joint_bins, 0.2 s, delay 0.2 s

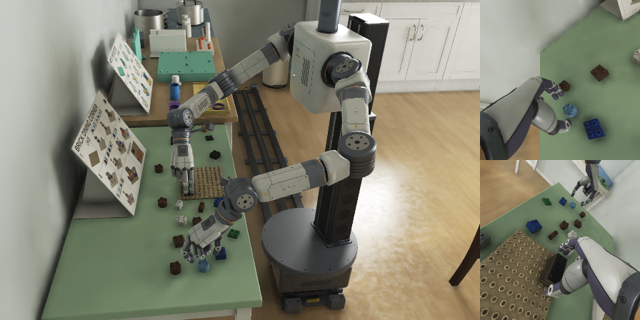R joints 60 -1 -67 55 73 -60 -37, 591 135 45, 1 -1 -100, 15 99 -1, 85, tips 15 -3 125, 24 97 125, 6 97 125, -10 40 65, -22 39 58. L joints 56 65 -68 72 74 -40 10, 623 500 56, 0 0 -100, -100 -1 0, 54, tips 15 -12 124, 24 -81 126, 6 -81 125, -10 -40 66, -21 -39 59. Torso joints 651. Base. Camera 807 1355 918, -27 -80 -53, -95 30 3

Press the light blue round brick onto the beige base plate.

132 129 127 132 131 125 132 227 128 128 128 128 128 128 128 128 128 128 128 128 128 128 128 128 127 128 127 129 128 127 143 128 128 128 128 128 128 128 128 128 128 128 128 128 128 128 128 128 128 128
